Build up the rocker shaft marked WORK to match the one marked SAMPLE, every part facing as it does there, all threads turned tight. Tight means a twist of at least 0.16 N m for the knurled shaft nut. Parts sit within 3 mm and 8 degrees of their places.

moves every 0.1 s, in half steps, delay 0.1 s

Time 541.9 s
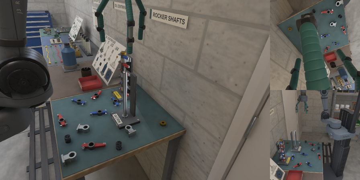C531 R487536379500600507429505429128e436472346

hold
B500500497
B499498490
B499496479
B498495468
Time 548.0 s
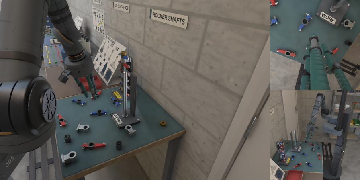C531 R447605415513596523597482517036e440489356

R473544602495442488500
R473544605495444488500
R471546606495444488500
R471546606495446488500
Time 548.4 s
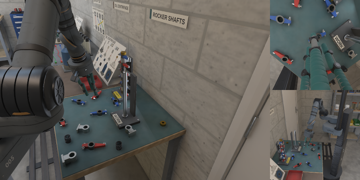C531 R440615437511597523578477558037e437499377

R472546609498448487500
R473544605498454490500
R474542598498460490500
R483532576498470493500
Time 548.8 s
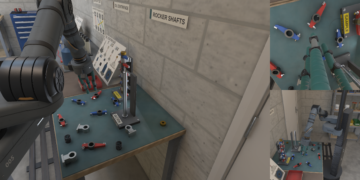C531 R434625460510597523549475583037e431512397

R488520552501482496500
R498508526503492497500
R502502507
hold
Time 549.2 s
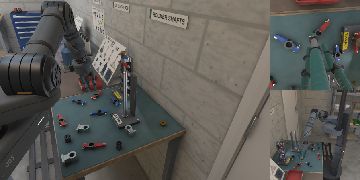C531 R431628469510597523538475589037e428520406

hold
R504510501
R508520500
R510528498
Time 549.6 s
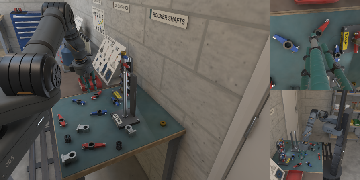C531 R432630469510597524538474589037e428521406

R508532500
R506538500
R501540501
R500540500
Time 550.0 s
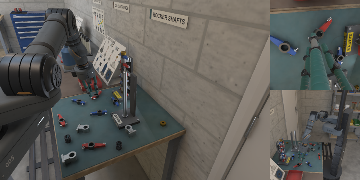C531 R433638469510597524538474589037e429526408

R500536500
R500526500
R499516501
hold
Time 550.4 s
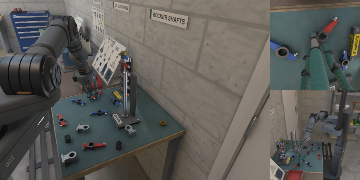C531 R433644469510597524538474589037e429531409

hold
R500502500500500500464
hold
hold
hold
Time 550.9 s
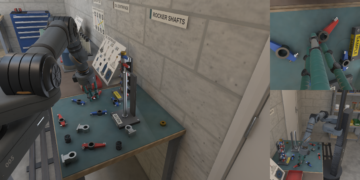C531 R433645469510597524538474589033e428532410

hold
hold
R500494500
R500474500501502501500
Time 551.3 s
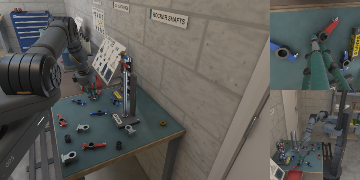C531 R433645469510597524538474589023e428532410

R503446500503506503500
R514416494506524505500
R524394489508542510500
R532390486509554514500
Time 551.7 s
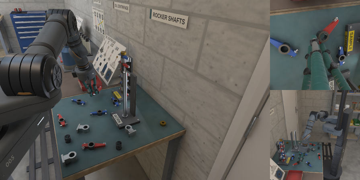C531 R434635469510596525546473585023e430524406

R537396485509560517500e530436449
R540400485511564518500
R540402482508564518500
R542408481505566518500
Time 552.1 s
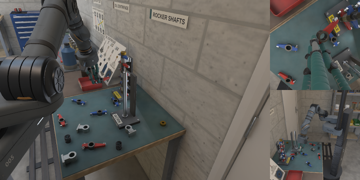C531 R442611465511595528580475554023e436509395

R542410481502568518500
R543412479498568517500
R544412478494568516500
R544416475489568512500
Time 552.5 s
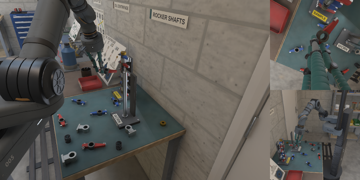C531 R451592461511596524599487508023e441499388

R547420472486568509500
R552424466483568507500
R559428459482568502500
R565438449479566500500
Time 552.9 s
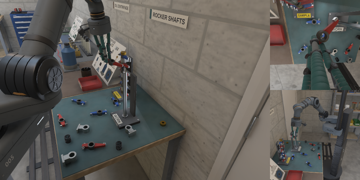C531 R461574454511599509591494459023e444495390

R569450438476564497500
R572470433476558494500
R570488431478550491500
R556500440483536492500
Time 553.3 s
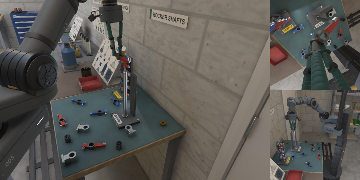C531 R476563442511599488562484423023e448497395

R539504457488524495500
R520504478
R507502493497504497500
hold
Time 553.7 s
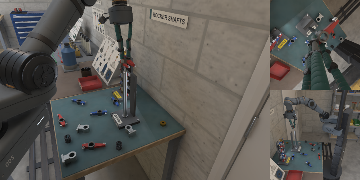C531 R485563432511597478545475414023e453499395

hold
R491516498
R486532495499498499500
R487530494
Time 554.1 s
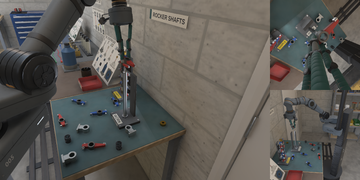C531 R484565432512597477544474414023e452499395

R490522496
R494522497
R499526499
R500524500
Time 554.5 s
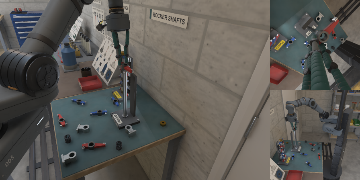C531 R482571431512596477545474415023e452498394

R500516500
R500512500
R501510499
R501506499
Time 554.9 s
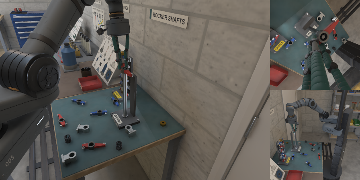C531 R482575432512596477545474415023e452499394

hold
hold
R501512499
R501528499
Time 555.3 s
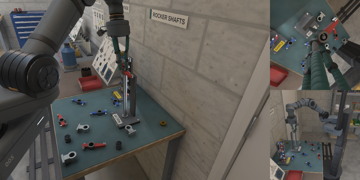C531 R482576432512597477545474415023e452499394

R501546499
R501562499
R501578499
R500592497
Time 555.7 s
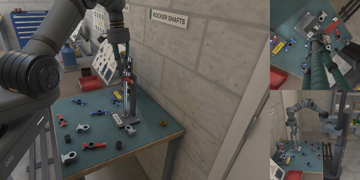C531 R482586432512597477545474414023e454502395

R501606499
R501610499500502500500
R501614499
R500612497
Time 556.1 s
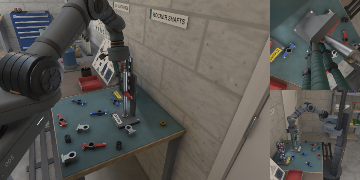C531 R482608432512597477545474414023e456511398

R500606497
R500594497e508568512
R501574499
R501554499
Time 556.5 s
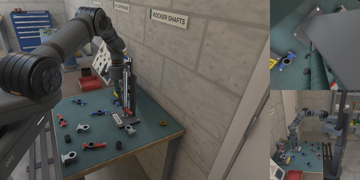C531 R482631432512597477545474414023e458525403

R501532499
R500518497
R500508497
hold
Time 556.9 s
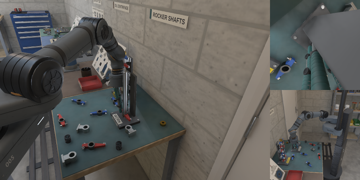C531 R482639432512597477545474414023e458532404

hold
R501502499500500500510
R501502499500500500508
hold
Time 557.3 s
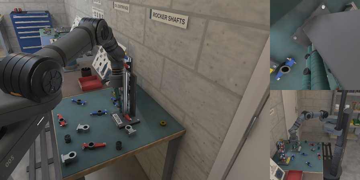C531 R482639431512597477545474414026e458532404

hold
R497486503
R493464507
R479444508507510498500
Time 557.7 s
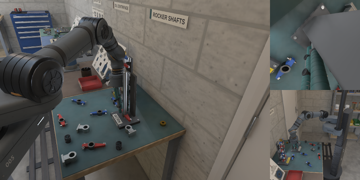C531 R482637432512597477545474414031e458531404

R456430504517524496500
R438434485525534496500
R430456458528540499500
R436478434528546501500
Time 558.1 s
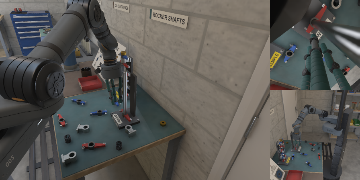C531 R471624430512599490527487405031e454516396

R448496418526552507500
R456506409522554512500
R461512403515556516500
R464514403507558519500
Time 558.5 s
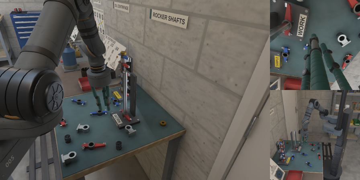C531 R460623412506600505489506401031e451502377

R464516406497556524500
R464518406489554527500
R463516407480554531500
R460516404473552530500
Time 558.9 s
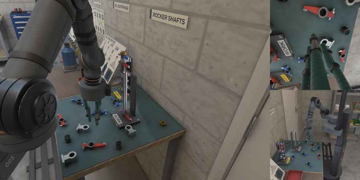C531 R452626392492600503448498414031e453499365

R456518406468546530500
R454518407465542527500
R454516410464538522500
R462514423471528517500
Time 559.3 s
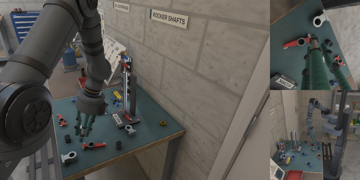C531 R442630371470594486426468441031e459503363

R472510442478518512500
R483506465488510508500
R492502488494504503500
hold
